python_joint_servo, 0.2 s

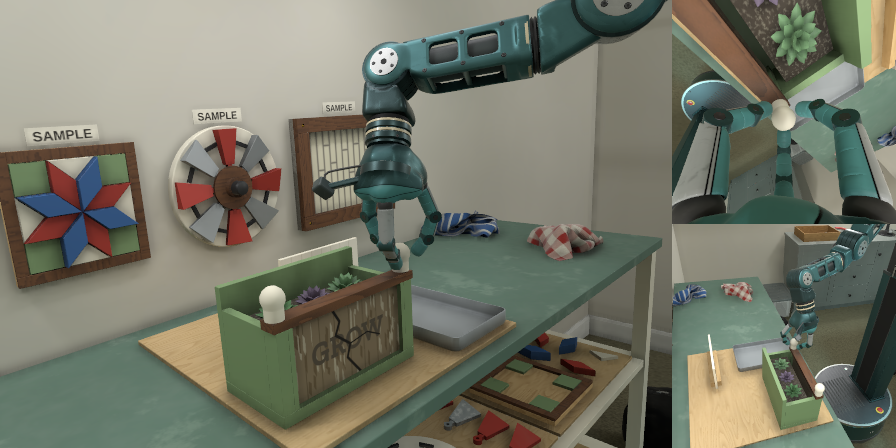R joints -22 48 37 24 -86 87, 573 205 173, 11 -26 -96, 39 -88 28, 33, tips 0 -25 152, 21 12 152, -22 13 153. Torso joints 840. Base. Camera 158 752 361, 69 -70 -21, -72 -69 -7
arm.servo_j([-0.389, 0.839, 0.644, 0.415, -1.504, 1.514])
arm.gripper.move(0.033)
arm.move_thumb(0.000, -0.025, 0.152)
arm.move_index(0.021, 0.012, 0.152)
arm.move_middle(-0.022, 0.013, 0.153)
torso.move(0.840)
base.move(0.000, 0.000, 0.000)

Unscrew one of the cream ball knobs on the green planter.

arm.servo_j([-0.387, 0.823, 0.678, 0.380, -1.316, 1.995])
arm.move_thumb(0.000, -0.024, 0.152)
